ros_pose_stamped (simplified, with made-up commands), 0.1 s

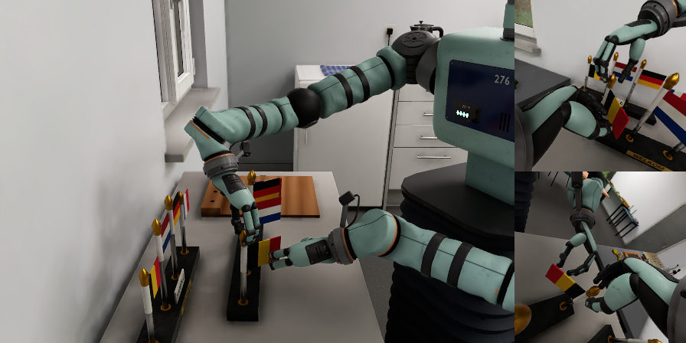R 582 -64 169, 0 0 -100, -13 99 0, 26, tips 13 20 105, 20 58 105, 5 58 105. L 516 -44 116, 19 -83 -53, -98 -22 0, 13, tips 12 -26 105, 18 -52 105, 4 -52 105. Base. Camera 841 601 589, -37 -85 -38, -92 40 -1
right_pose: {position: {x: 0.5821, y: -0.0639, z: 0.1688}, orientation: {x: 0.064, y: -0.998, z: -0.001, w: 0.001}}
right_gripper: {position: 0.0257}
right_thumb: {thumb_x: 0.0125, thumb_y: 0.0200, thumb_z: 0.1047}
right_index: {index_x: 0.0199, index_y: 0.0582, index_z: 0.1051}
right_middle: {middle_x: 0.0052, middle_y: 0.0585, middle_z: 0.1051}
left_pose: {position: {x: 0.5162, y: -0.0435, z: 0.1162}, orientation: {x: 0.684, y: -0.545, z: 0.378, w: 0.304}}
left_gripper: {position: 0.0132}
left_thumb: {thumb_x: 0.0124, thumb_y: -0.0263, thumb_z: 0.1045}
left_index: {index_x: 0.0177, index_y: -0.0522, index_z: 0.1051}
left_middle: {middle_x: 0.0035, middle_y: -0.0519, middle_z: 0.1052}
base: {forward: 0.0000, left: 0.0000, turn_left: 0.000}

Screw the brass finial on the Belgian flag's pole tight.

right_pose: {position: {x: 0.5831, y: -0.0632, z: 0.1697}, orientation: {x: 0.169, y: -0.986, z: 0.001, w: -0.001}}
right_gripper: {position: 0.0259}
right_thumb: {thumb_x: 0.0126, thumb_y: 0.0198, thumb_z: 0.1047}
right_index: {index_x: 0.0199, index_y: 0.0579, index_z: 0.1051}
right_middle: {middle_x: 0.0051, middle_y: 0.0582, middle_z: 0.1051}
left_pose: {position: {x: 0.5160, y: -0.0431, z: 0.1162}, orientation: {x: 0.683, y: -0.545, z: 0.378, w: 0.304}}
left_gripper: {position: 0.0131}
left_thumb: {thumb_x: 0.0128, thumb_y: -0.0269, thumb_z: 0.1046}
left_middle: {middle_x: 0.0035, middle_y: -0.0521, middle_z: 0.1053}
